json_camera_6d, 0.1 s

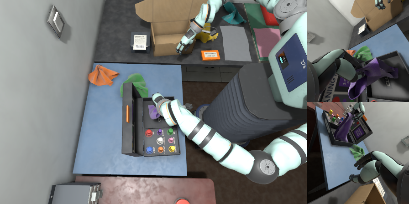R 159 -274 886, -9 43 90, -81 49 -31, 26, tips 13 20 104, 17 59 105, 3 58 105. L 21 13 742, -4 35 94, 52 80 -28, 0, tips 12 -24 103, 17 -35 103, 3 -35 104. Base. Camera 870, 2 -39 -92
{"right": {"position": [0.159, -0.274, 0.886], "rotation": [0.575, 0.758, -0.308, -0.813, 0.490, -0.314], "gripper": 0.026, "thumb": [0.013, 0.020, 0.104], "index": [0.017, 0.059, 0.105], "middle": [0.003, 0.058, 0.105]}, "left": {"position": [0.021, 0.013, 0.742], "rotation": [0.851, -0.479, 0.215, 0.524, 0.804, -0.281], "gripper": 0.000, "thumb": [0.012, -0.024, 0.103], "index": [0.017, -0.035, 0.103], "middle": [0.003, -0.035, 0.104]}, "base": [0.000, 0.000, 0.000]}

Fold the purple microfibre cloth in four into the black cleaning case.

{"right": {"position": [0.159, -0.274, 0.886], "rotation": [0.575, 0.757, -0.309, -0.813, 0.490, -0.314], "gripper": 0.026, "thumb": [0.013, 0.020, 0.104], "index": [0.017, 0.059, 0.106], "middle": [0.003, 0.059, 0.106]}, "left": {"position": [0.023, 0.024, 0.747], "rotation": [0.877, -0.438, 0.197, 0.479, 0.826, -0.296], "gripper": 0.000, "thumb": [0.015, -0.044, 0.096], "index": [0.015, -0.024, 0.096], "middle": [0.004, -0.030, 0.101]}, "base": [0.000, 0.000, 0.000]}
